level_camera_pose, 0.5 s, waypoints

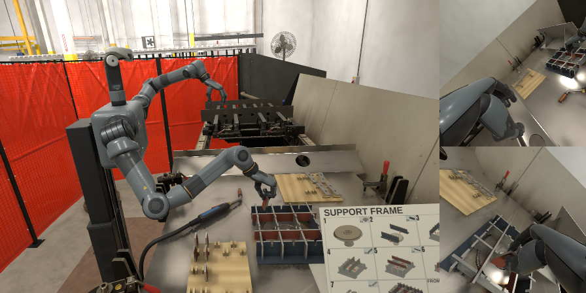R 156 538 861, -2 100 -1, 100 2 -4, 0, tips 23 42 121, 25 60 124, 6 44 74, -13 40 66. L -31 229 1383, 0 100 -1, -97 0 23, 45, tips 17 -16 123, 26 -78 125, 6 -77 125, -15 -78 121. Base. Camera 714, -2 34 94, 100 5 0
R539634465498600499600502496000t500500500i500500500m500500500r500500500 L492557596500600499403500523045t500500500i500500500m500500500r500500500 B500500500

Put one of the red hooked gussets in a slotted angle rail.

R563638487499600498600501497000t501507497i500494498 Li500499500
